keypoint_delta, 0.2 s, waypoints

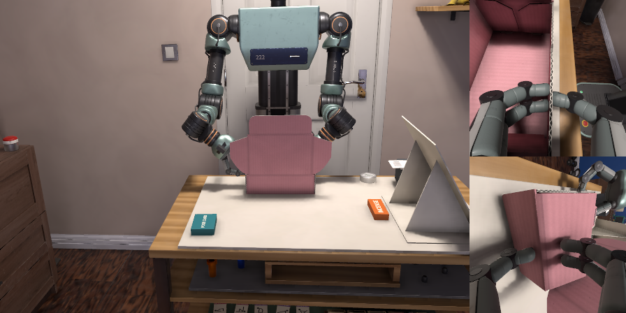R 34 510 1416, 77 63 -9, 63 -77 -6, 31, tips 0 -25 130, 12 24 130, -12 24 131. L 193 539 1472, -69 72 5, 8 0 100, 0, tips 0 11 128, 12 -4 129, -12 -4 129. Base. Camera 592, -1 32 95, 100 3 0

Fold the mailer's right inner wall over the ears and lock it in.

R528488496444533507456560505t500500500i500499500m500499500 L498504500500500501500500501t500487492i500510494m500509495 B500500500
